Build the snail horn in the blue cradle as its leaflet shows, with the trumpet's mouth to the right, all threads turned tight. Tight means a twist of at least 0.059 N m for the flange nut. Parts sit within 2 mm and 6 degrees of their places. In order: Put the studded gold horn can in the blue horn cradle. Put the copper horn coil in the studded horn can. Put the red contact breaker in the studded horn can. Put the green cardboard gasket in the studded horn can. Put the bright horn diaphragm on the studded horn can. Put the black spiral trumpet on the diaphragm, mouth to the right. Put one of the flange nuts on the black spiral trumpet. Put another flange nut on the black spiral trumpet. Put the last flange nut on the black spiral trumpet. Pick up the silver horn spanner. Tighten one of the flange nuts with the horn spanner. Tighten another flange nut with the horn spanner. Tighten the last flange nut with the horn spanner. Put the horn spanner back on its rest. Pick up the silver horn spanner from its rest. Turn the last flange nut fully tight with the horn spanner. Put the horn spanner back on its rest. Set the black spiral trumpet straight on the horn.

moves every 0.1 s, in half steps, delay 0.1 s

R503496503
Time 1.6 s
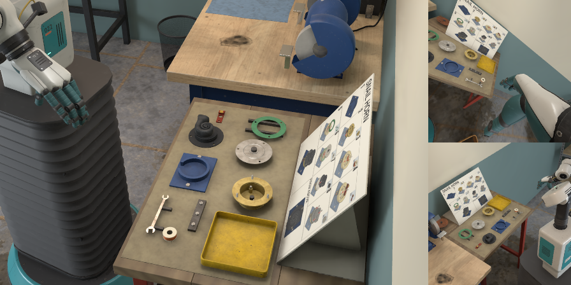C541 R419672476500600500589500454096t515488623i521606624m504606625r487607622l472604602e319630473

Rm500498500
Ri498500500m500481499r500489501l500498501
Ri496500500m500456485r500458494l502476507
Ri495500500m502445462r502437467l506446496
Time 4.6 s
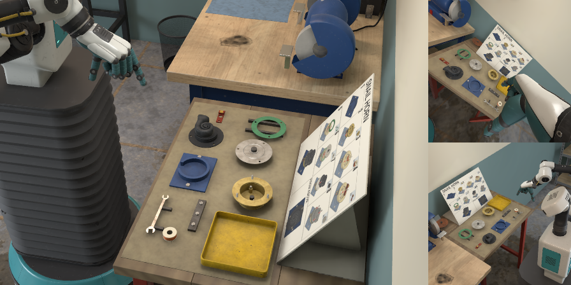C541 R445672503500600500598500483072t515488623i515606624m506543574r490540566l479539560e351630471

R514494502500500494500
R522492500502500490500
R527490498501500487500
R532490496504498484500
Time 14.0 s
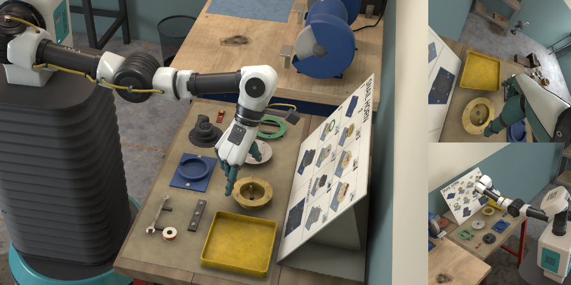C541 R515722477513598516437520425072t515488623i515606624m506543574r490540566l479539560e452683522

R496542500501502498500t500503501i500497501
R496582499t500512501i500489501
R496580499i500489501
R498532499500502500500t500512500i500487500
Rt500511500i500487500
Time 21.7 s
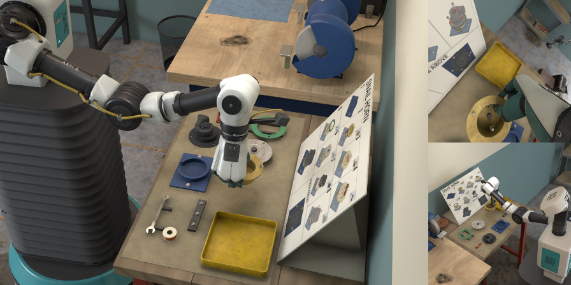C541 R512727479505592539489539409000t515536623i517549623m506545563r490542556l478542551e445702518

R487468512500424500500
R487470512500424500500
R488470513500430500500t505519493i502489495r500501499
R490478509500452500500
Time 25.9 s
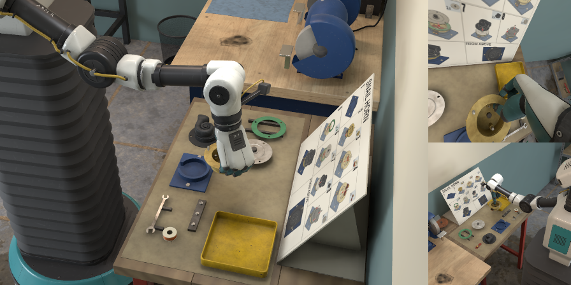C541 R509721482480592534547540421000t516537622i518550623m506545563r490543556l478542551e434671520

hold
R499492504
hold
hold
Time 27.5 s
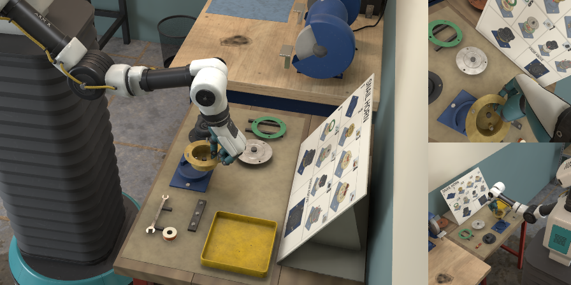C541 R500730499461592508591540485000t517537622i518550623m506545563r490543556l478542551e424684527

R479522547500440500500
R477524547500440500500
R478526549502440501500
R477526547502442501500
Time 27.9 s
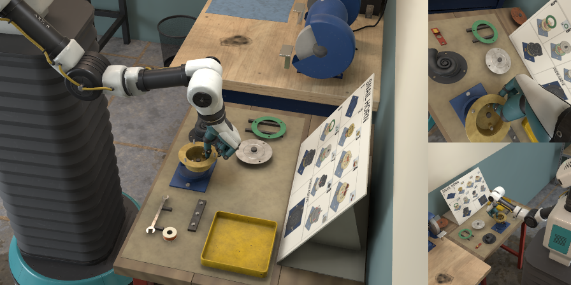C541 R496735508461592492589539521000t517537622i518550623m506545563r490543556l478542551e421688531

R478524545502444501500
R483514532500462500500
R492504514
hold
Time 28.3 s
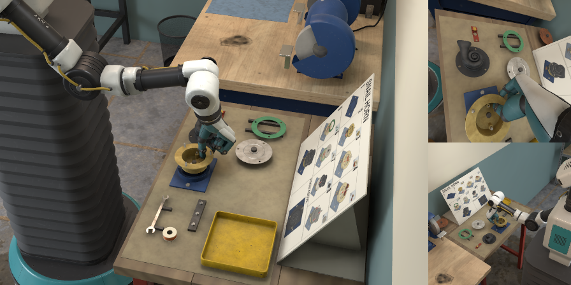C541 R493739514465592481578539548000t517537622i518550623m506545563r490543556l478542551e419691535

hold
hold
hold
R497498501502494501500
R496502499504490501500
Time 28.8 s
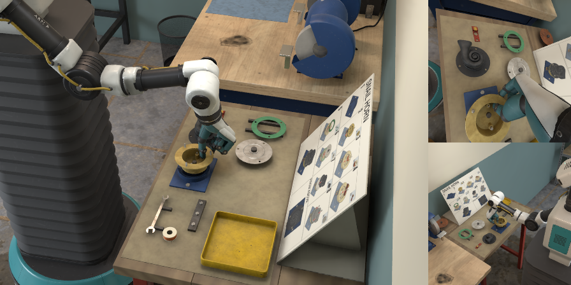C541 R493739514465592481578539548000t517537622i518550623m506545563r490543556l478542551e419691535

hold
hold
hold
hold
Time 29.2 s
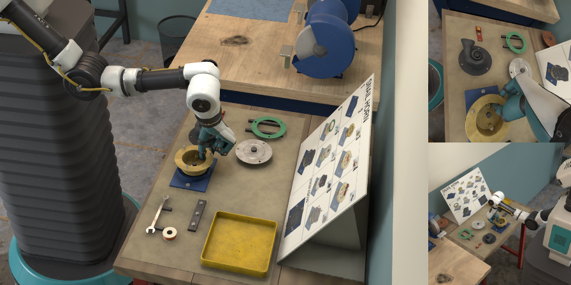C541 R493740513466592482576539552000t517537622i518550623m506545563r490543556l478542551e419690534

R497500503497500501500
R495506502
R497510503
R497510501501500498500
R497508501503500493500
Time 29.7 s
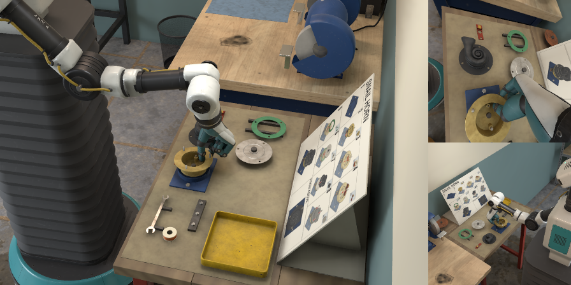C541 R493742513465592481576539552000t517537622i518550623m506545563r490543556l478542551e419691534

R496508500505500487500
R496506500504500489500
hold
Rt502519492i500490496
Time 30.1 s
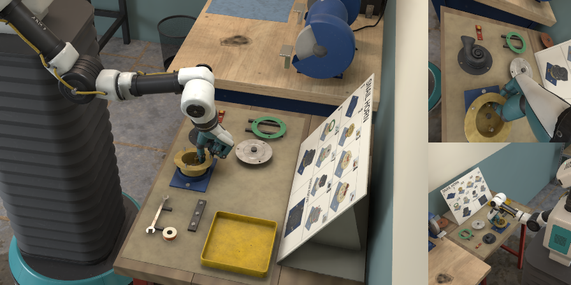C541 R493743513471594483578534553000t518538622i519550623m506545563r490543556l478542551e416693534

hold
hold
R499492502
R499486502
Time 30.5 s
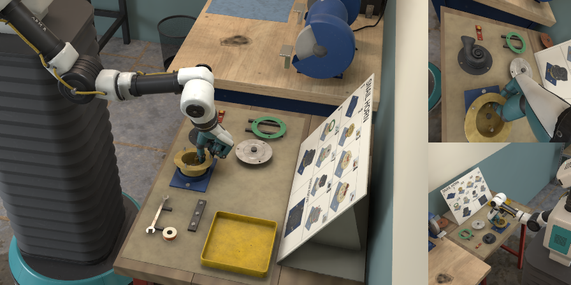C541 R493743513471594483578534553000t517538622i517550623m506545563r490543556l478542551e416693533

R499486502
R499490504
Ri502488495
hold
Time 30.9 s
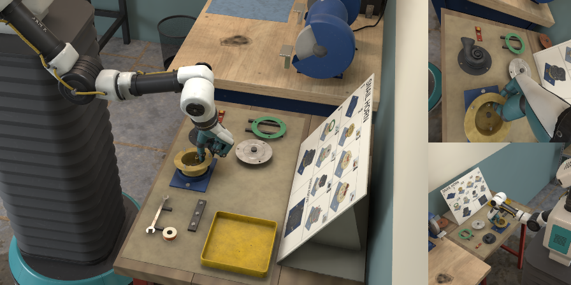C541 R493742513471594483578533553000t517538622i517551624m506545563r490543556l478542551e416693533

hold
R499490504512496496500
R499484504522490494500
R498484499519492495500
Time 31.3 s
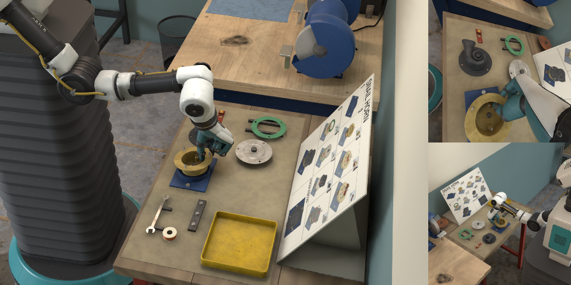C541 R493741514473595487578530555000t517538622i517551624m506545563r490543556l478542551e416693533

hold
hold
R499496504
Rt502518493
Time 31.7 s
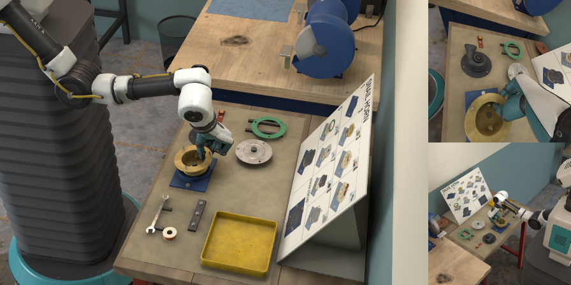C541 R493740514474596492577525559000t517538622i517551624m506545563r490543556l478542551e415693529

R499496504499498508500
R499498504495498522500
R500496504494498526500
R500496504
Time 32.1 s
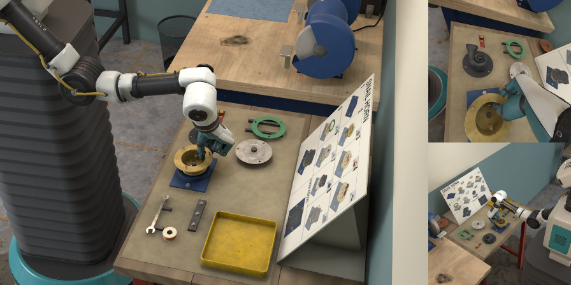C541 R492740514465593490573534559000t517539623i517552624m506545563r490543556l478542551e420689530

hold
hold
hold
hold
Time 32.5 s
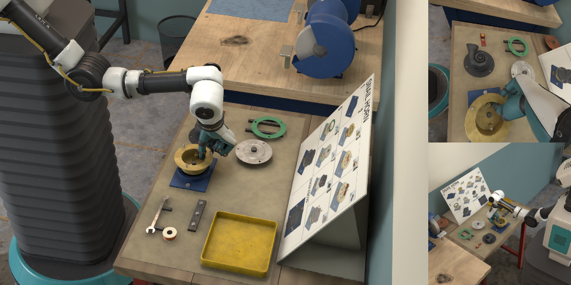C541 R492740514463592490572536559000t517539623i517552624m506545563r490543556l478542551e421688530

R499500502497500501500
R497506501496500500500
R497508503
R497510503t501517492i502487494
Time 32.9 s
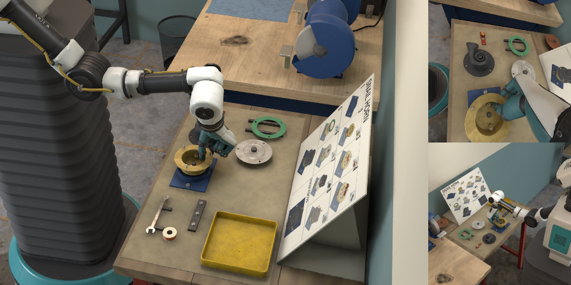C541 R492741514463592488572537559000t517539623i517552624m506545563r490543556l478542551e421688531

R497508501502500494500
R497506501507500488500
hold
R497500501i502489496
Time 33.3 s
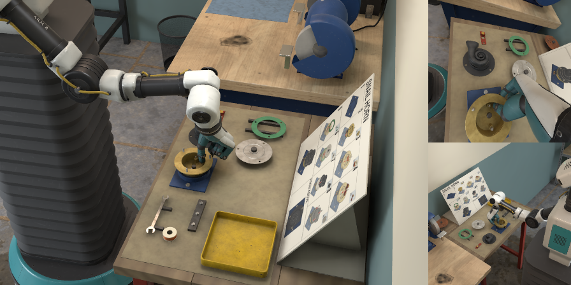C541 R492743514467594491574532560000t516538622i517551623m506545563r490543556l478542551e419690530

hold
hold
R497494501
R497488501
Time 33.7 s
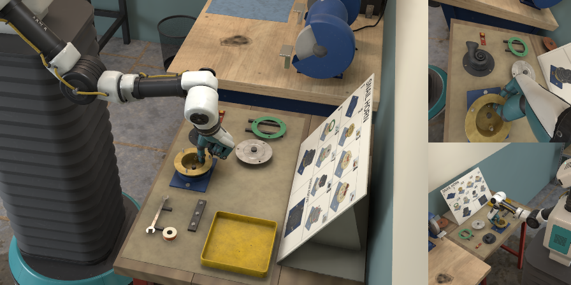C541 R492743514468594491574531560000t516538622i517550624m506545563r490543556l478542551e418690530

R497480501
R499478502t501518492i502487494
R499482504
hold
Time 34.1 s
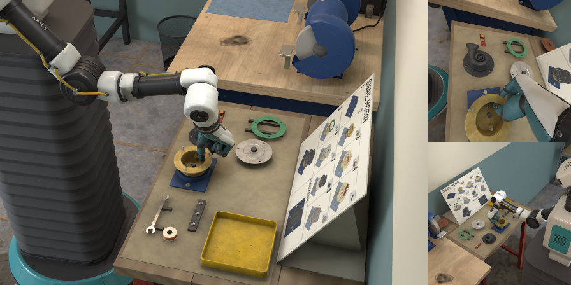C541 R492740514468594491574531560000t516538622i517551624m506545563r490543556l478542551e418690529

R499494502
hold
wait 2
R499494502494502504500
R501494503491504507500
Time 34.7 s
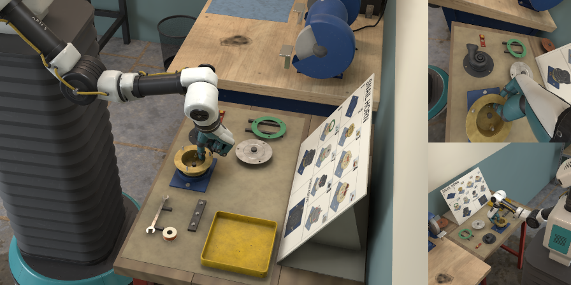C541 R492740514468594491574531560000t516538622i517551624m506545563r490543556l478542551e418690529

hold
R500496504496502505500
hold
hold
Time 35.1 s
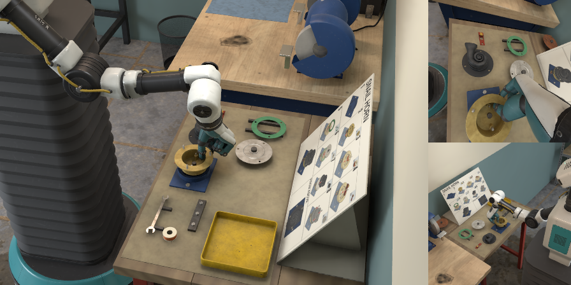C541 R492740514464593488574536557000t516538622i517551624m506545563r490543556l478542551e420689531

R497496503
R497498503498502499500
R496504505497504501500
R499508504496506500500
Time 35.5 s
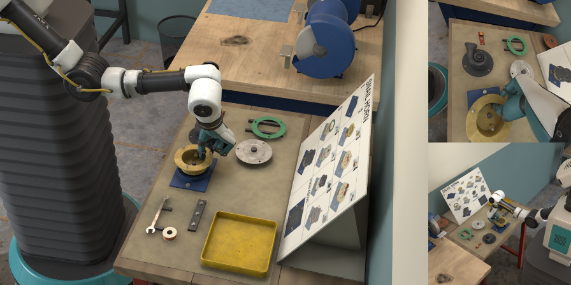C541 R492740514464592488574537557000t516538622i517551624m506545563r490543556l478542551e420689531

R499510504
R497510501501502496500
R497510503506500490500
R496506500507500488500
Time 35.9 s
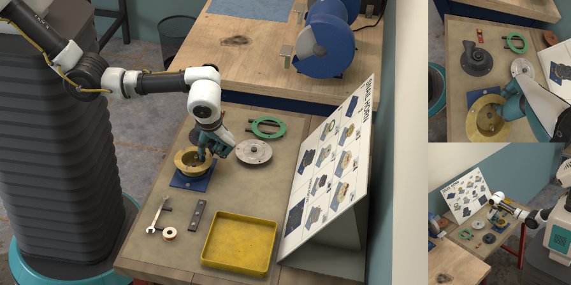C541 R492743514464593488576536554000t516538622i517551624m506545563r490543556l478542551e418691531

Ri502490496
hold
hold
hold
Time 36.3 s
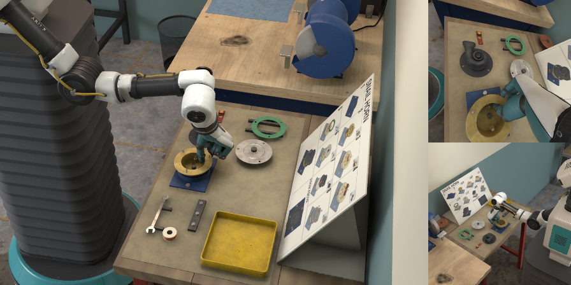C541 R492743514469595491578531555000t515538622i517550624m506545563r490543556l478542551e417692531

Rt501515494i501492497
R497498503t500510497i500496499
Rt500506498i500498499
Rt500503499i499500500
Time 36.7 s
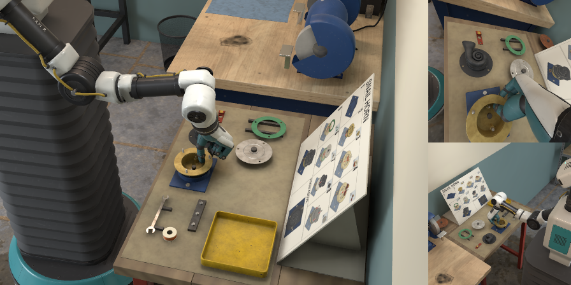C541 R492743514469595491577531555000t515537623i517550624m506545563r490543556l478542551e417692531

Rt500501500i500501501r500500501
Rt500501500i499502501m500500502r500500502l500500501
Rt500501500i499503501m500499503r500499503l500499502
Rt500501500i499504501m500499504r500499503l501499503
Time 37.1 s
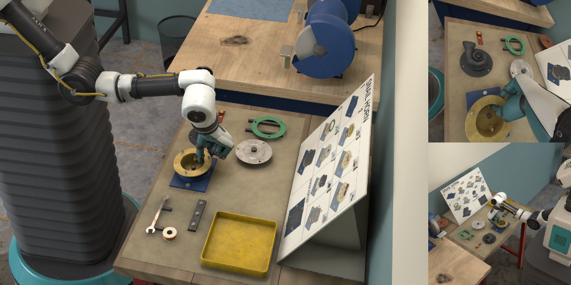C541 R492743514469595491577531555000t515534624i517550624m506545563r490543557l478542551e417692531

Rt500499500m500499504r500499503l501499503
Rt500500499i500502501m500500501r500500501l500500501
Rt500501500i500499500m500500498r500500498l500500498
Rt500498500i500502500m500501497r500500498l500500498
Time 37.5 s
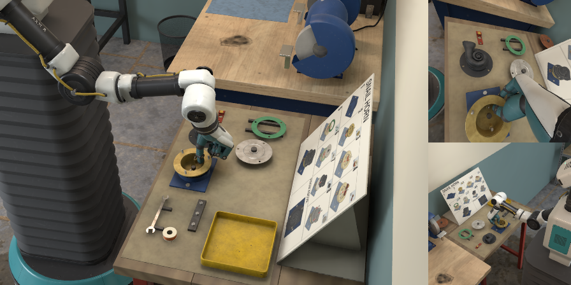C541 R492743514469595491577531555000t515533624i517551624m506543568r490542560l479540555e417692531

Rt500496500i499505500r500501498l500500499
R497500501t500489500i498516501m500500501r500500501l500500501
Ri498524501m500501503l500499504
Rt500493501i498527502m500499506r500497504
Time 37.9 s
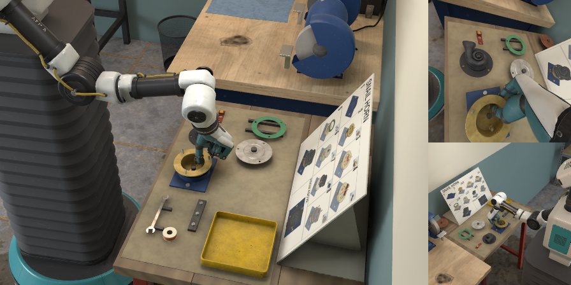C541 R492743514469594491577531555008t515526624i517554622m506544566r490542559l478540553e417692531

Ri498527502m500499505r500497504l501499504
Ri499506501m500499505
Rt500499500i500495501m500500503r500500502
R499494504i500492501m500500502r500500502l500500502
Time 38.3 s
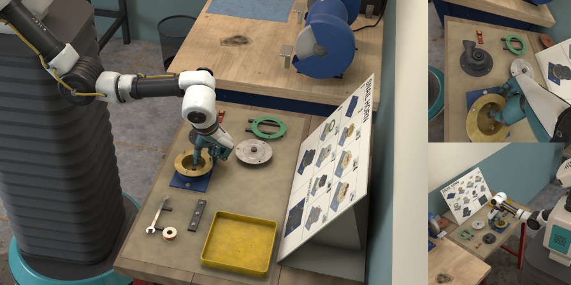C541 R492744514468594491577531555025t515522625i515581625m506543572r491539563l479539558e417692531

R500494504
R504496506r500501501
R506496507r500501501
R504490506
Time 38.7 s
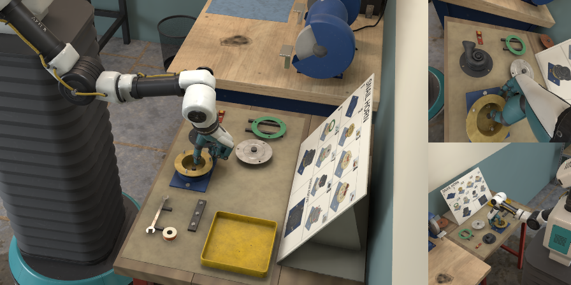C541 R493743514469594491577531555022t515521624i515573626m506543574r491539565l479539560e417691531

R502480505r499501501
R499466502
R499454502
R497456501
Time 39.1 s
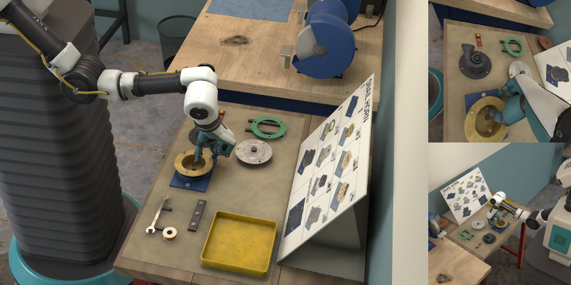C541 R493741515469594491577531555022t515521624i515573626m506543574r490540566l479539560e418691531

hold
hold
R499496502
hold
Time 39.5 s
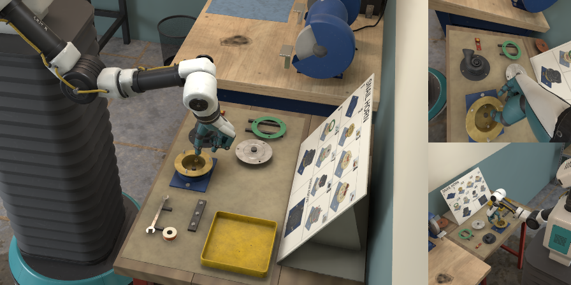C541 R493735515469594491577531555022t515521624i515573626m506543574r490540566l479539560e418691531

hold
hold
R485478468501504492500t500496500i500504500
R471464432503510486500
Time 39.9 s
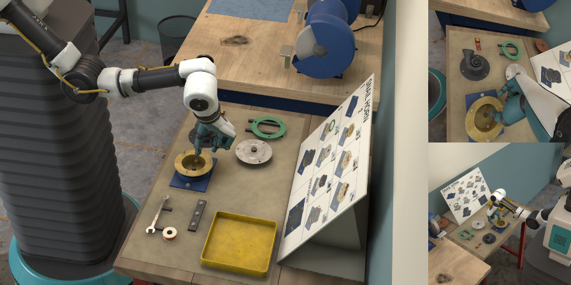C541 R493735515469595491577531555022t515521624i515573626m506543574r490540566l479539560e418691531

R461472400505514483500
R458494395505516483500
R456512394506516481500
R458516397506516481500
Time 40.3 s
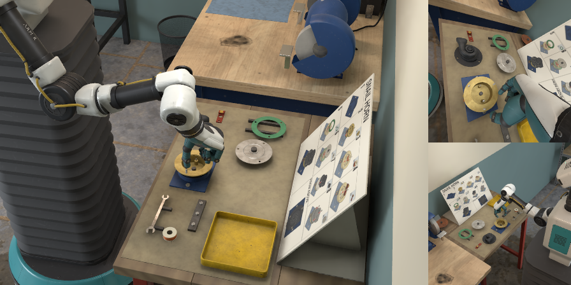C541 R487732497479598496585521548028t515517624i515577626m506543574r490540566l479539560e408694517

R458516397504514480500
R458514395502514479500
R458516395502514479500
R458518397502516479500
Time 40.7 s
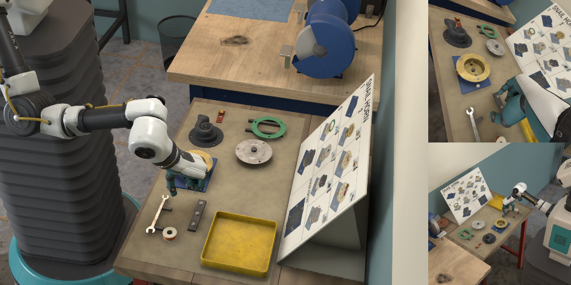C541 R479736474493600500592506540028t515517624i515577626m506543574r490540566l479539560e389691496

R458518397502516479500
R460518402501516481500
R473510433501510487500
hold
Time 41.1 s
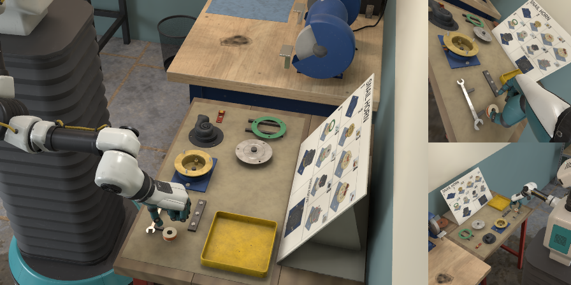C541 R472740456505600501595495531028t515517624i515577626m506543574r490540566l478539560e379686486

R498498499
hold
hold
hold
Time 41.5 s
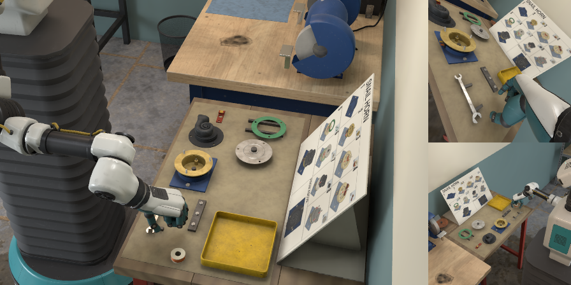C541 R472740456505600501595495531028t515517624i515577626m506543574r490540566l478539560e379685485

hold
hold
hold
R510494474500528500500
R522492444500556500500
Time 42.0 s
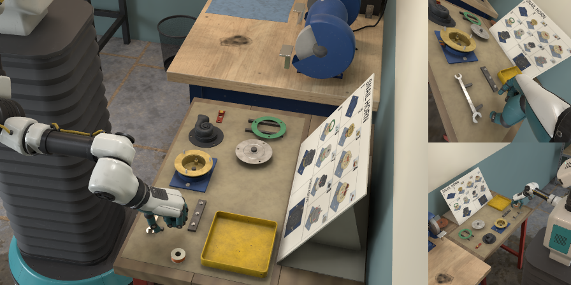C541 R472740455505600501595495530028t515517624i515577626m506543574r490540566l479539560e379685485

R530494421498578499500
R528498425498574499500
R519500454498550499500
R510498480498524499500
